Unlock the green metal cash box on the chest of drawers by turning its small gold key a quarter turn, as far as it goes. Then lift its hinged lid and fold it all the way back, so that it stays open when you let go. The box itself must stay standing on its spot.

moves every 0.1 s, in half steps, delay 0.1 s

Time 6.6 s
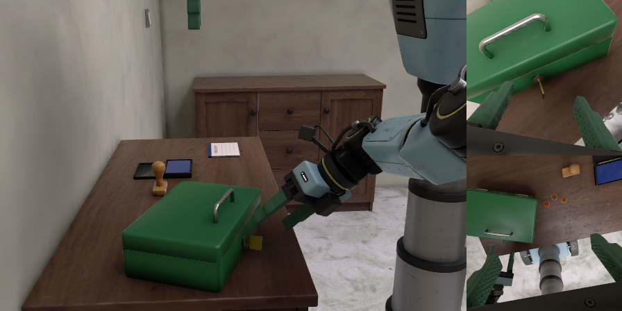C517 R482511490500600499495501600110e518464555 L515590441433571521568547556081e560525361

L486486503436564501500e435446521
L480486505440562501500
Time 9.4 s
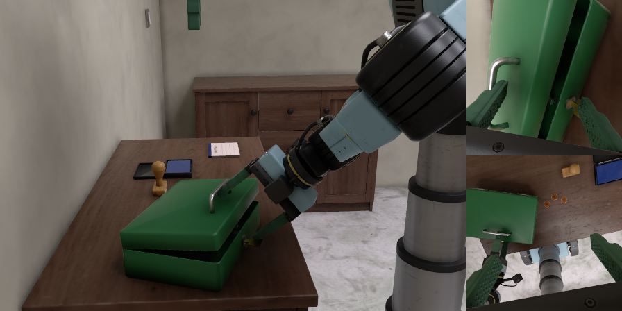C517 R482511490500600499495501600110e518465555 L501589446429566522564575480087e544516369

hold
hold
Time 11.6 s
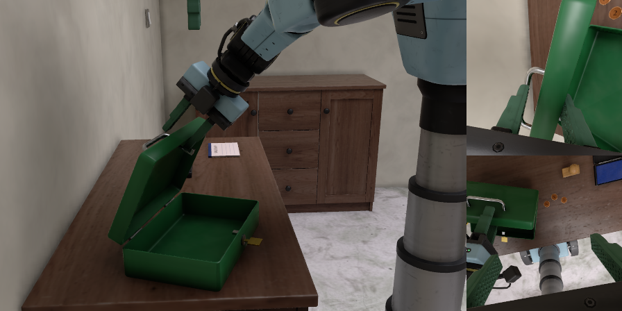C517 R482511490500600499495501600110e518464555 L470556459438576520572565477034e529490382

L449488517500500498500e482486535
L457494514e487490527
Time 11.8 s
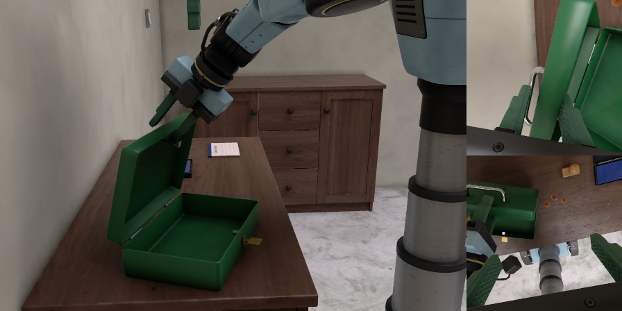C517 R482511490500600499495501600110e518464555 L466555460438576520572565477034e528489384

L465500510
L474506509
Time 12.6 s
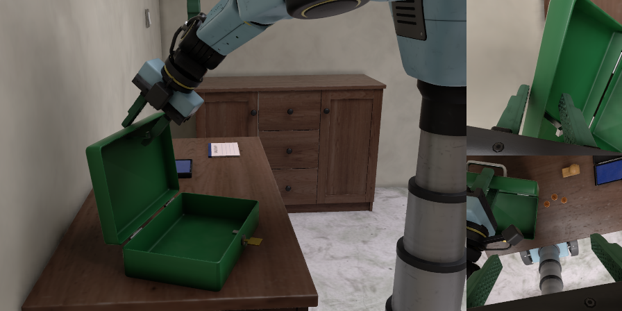C517 R482511490500600499495501600110e518465555 L453557464439576520573565477038e524490393

L490510503
hold
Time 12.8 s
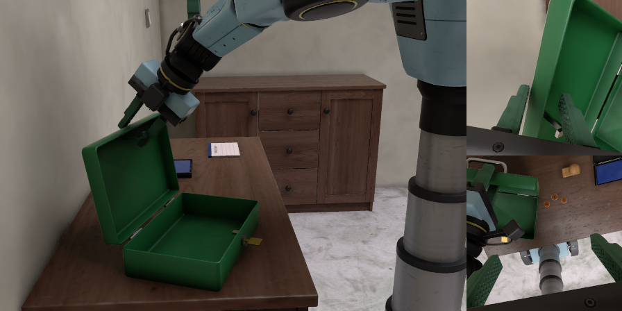C517 R482511490500600499495501600110e518465555 L452558464438576520573565477038e523491394

hold
L502504500
hold
L504502498
L516490495
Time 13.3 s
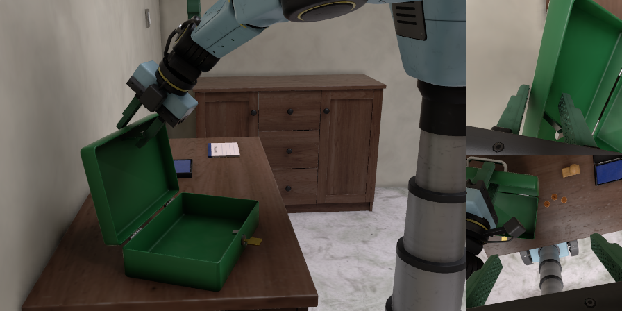C517 R482511490500600499495501600110e518465555 L452558464438576520573565477038e523491395

L531474490500500498508
L547458480
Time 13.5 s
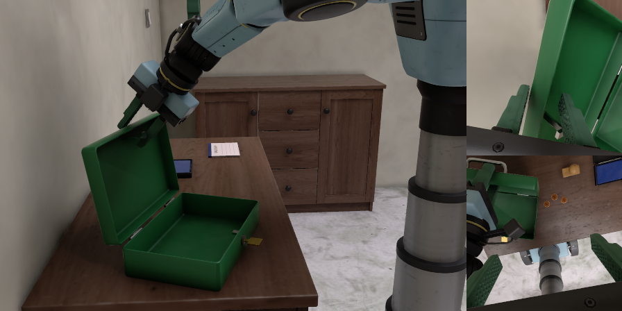C517 R481511490500600499495501600110e518465555 L453557464439576519573564477038e524490394

L562450471500500500540
L572454466500500500540
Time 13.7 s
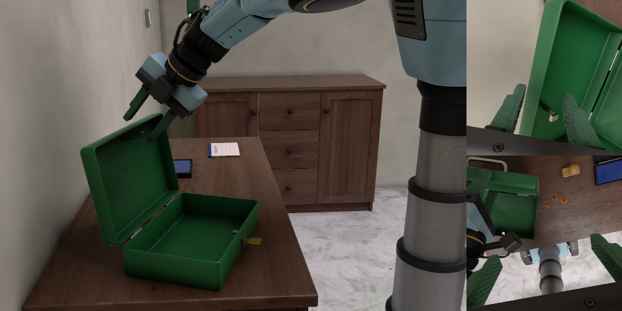C517 R482511490500600499495501600110e518465555 L460551461439577520573564477053e526486386

L576462464500500500540e531470441
L578470462500500500536e535474442
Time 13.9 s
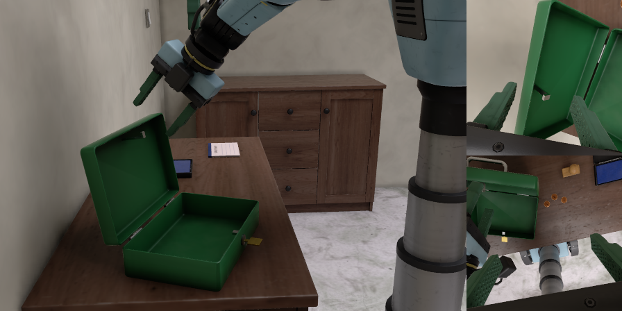C517 R482511490500600499495501600110e518464555 L468547458439576520573564477082e530483380

L576476460e537484444
L566486465e532490456
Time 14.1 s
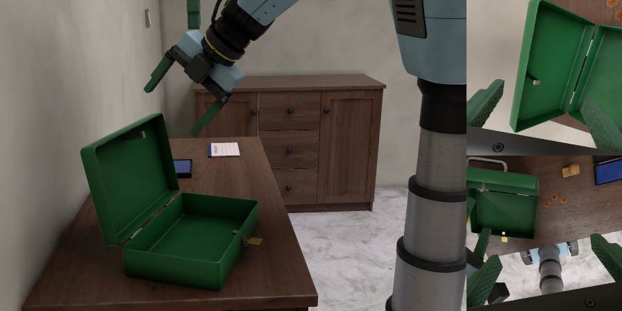C517 R482512490500600499495501600110e518465555 L476543453438576520573565477109e534481373

L545490474
L525498487
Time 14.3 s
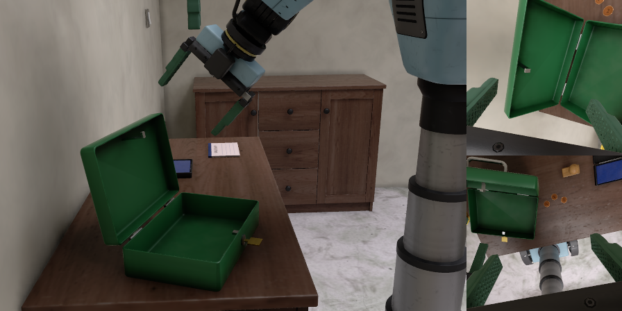C517 R482511490500600499495501600110e518464555 L482542451438576520573565477110e535480371

L506498496
hold
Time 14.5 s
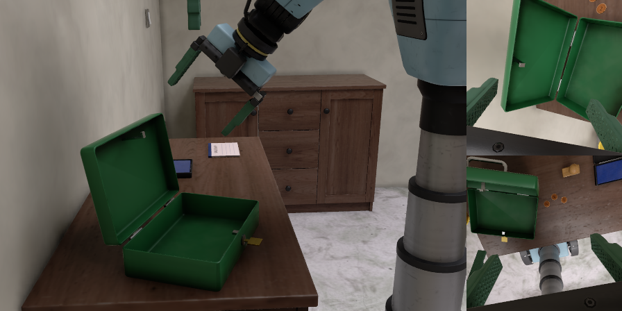C517 R482511490500600499495501600110e518465555 L485541449438576520573565477110e537480369

hold
hold
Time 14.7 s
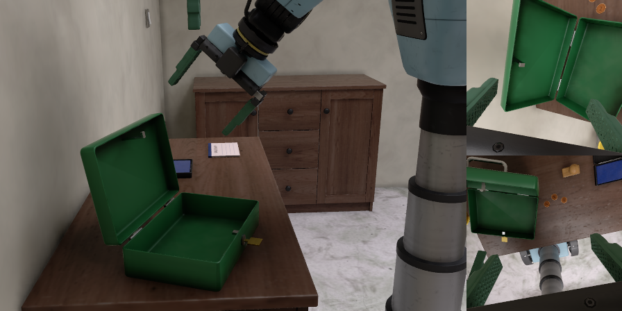C517 R482511490500600499495501600110e518465555 L485542449439576520573565477110e537480369

hold
hold
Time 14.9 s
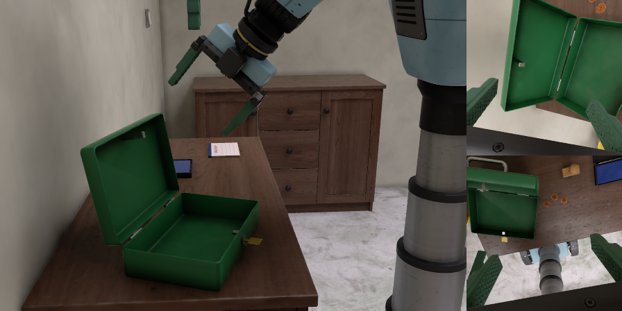C517 R482511490500600499495501600110e518465555 L485542449439576520573565477110e537480369

hold
hold
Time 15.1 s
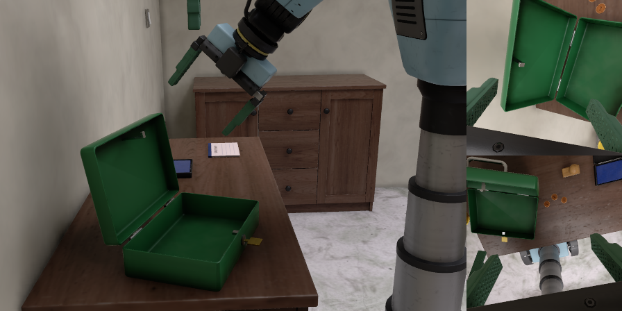C517 R482511490500600499495501600110e518465555 L485542449439576520573564477110e537480369

hold
hold
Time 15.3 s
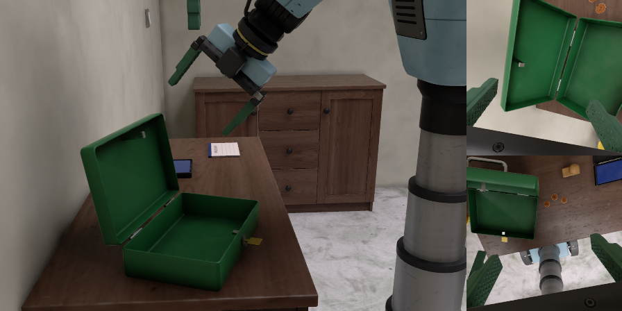C517 R482511490500600499495501600110e518465555 L485542449439576520573564477110e537480369

done
